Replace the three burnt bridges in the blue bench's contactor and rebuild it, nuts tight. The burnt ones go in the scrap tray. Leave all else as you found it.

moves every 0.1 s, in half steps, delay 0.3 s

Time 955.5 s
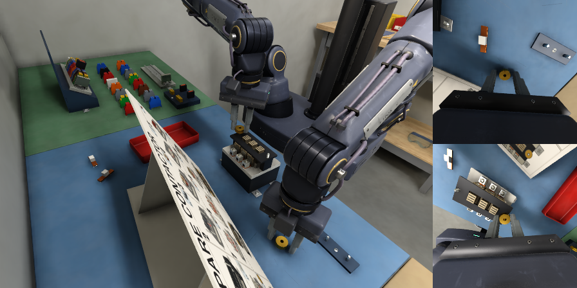C538 R522593386500600500405500530023e492527458 L540618320500600500578500438037e594516358

R500498503500590500500
R502498501500610500500
R502498501500618500500e525476503
R502498501500620500500
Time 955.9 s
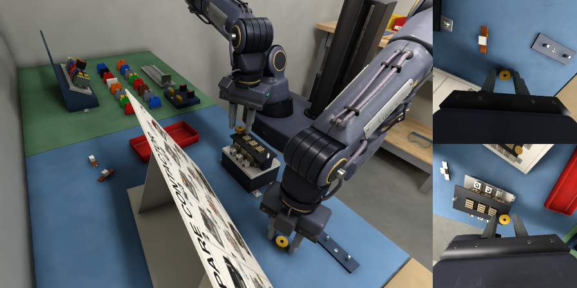C538 R522593386500600500418500557034e493525458 L540618320500600500578500438037e594516358

R500498503500618500500
R500498503500618500500
R502500501500620500500
R502500501500616500500
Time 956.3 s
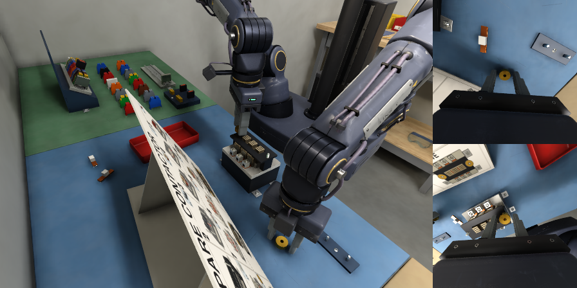C538 R521593386500600500492500600034e499519459 L540618320500600500578500438037e594516358

R500498503500618500500e521482498
R500498503500618500500
R500498503500620500500
R502498501500620500500
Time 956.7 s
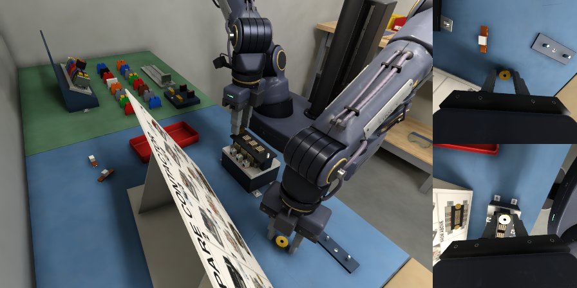C538 R522593386500600500572500569034e506513460 L540618320500600500578500438037e594516358

R502498501500618500500
R502500501500618500500
R502500501500618500500
R500498503500618500500e520492497
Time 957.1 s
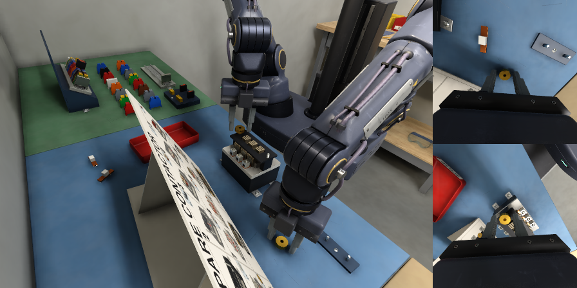C538 R522593386500600500599500486034e512509460 L540618320500600500578500438037e594515358

R500498503500620500500
R500498503500620500500
R502498501500616500500
R502498501500618500500
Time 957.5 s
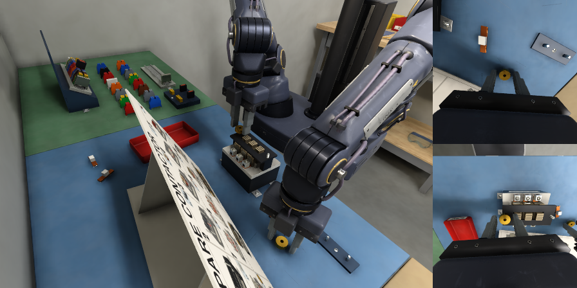C538 R522593386500600500551500414034e517507459 L540618320500600500578500438037e594516358

R500500503500616500500
R500500503500614500486
R500498503500602500500
R502498501500582500500
